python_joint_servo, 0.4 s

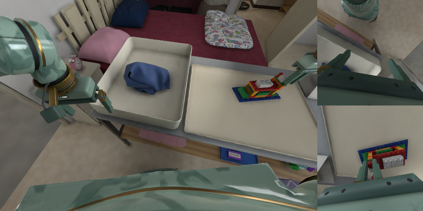R joints -45 112 28 64 139 -83 8, 473 -621 126, -1 0 -100, -2 100 0, 15. L joints 95 53 -76 138 137 -123 127, 357 193 195, 0 0 -100, 0 100 0, 110. Torso joints 254. Base. Camera 169 -6 512, 51 -4 -86, -8 -100 0
right.servo_j([-0.788, 1.963, 0.496, 1.121, 2.425, -1.442, 0.142])
right.gripper.move(0.015)
left.servo_j([1.661, 0.921, -1.324, 2.401, 2.388, -2.143, 2.221])
left.gripper.move(0.110)
torso.move(0.254)
base.move(0.000, 0.000, 0.000)

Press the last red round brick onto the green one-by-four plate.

right.servo_j([-0.828, 1.970, 0.503, 1.109, 2.429, -1.408, 0.121])
right.gripper.move(0.008)
left.servo_j([1.662, 0.918, -1.325, 2.399, 2.389, -2.144, 2.222])
